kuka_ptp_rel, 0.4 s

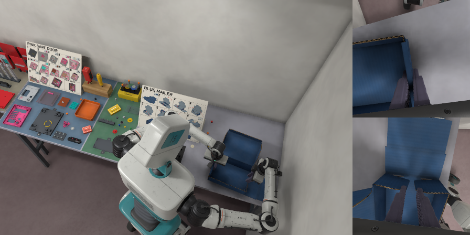R joints 71 56 -77 88 92 -84 103, 482 -301 75, -6 20 -98, -96 -28 0, 24. L joints 79 -5 -98 75 -99 80 -81, 417 -94 29, 1 0 -100, -30 95 0, 9. Torso joints 378. Base. Camera -284 -373 1696, 41 34 -84, 66 -75 2

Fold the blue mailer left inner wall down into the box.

R: PTP_REL {A1 -0.03, A2 -0.03, A3 -0.01, A4 -0.11, A5 0.02, A6 0.03, A7 -0.09}
R: GRIP(25.5)
L: PTP_REL {A1 -0.33, A2 0.24, A3 -0.37, A4 0.07, A5 -0.21, A6 -0.24, A7 -0.41}
L: GRIP(7.2)
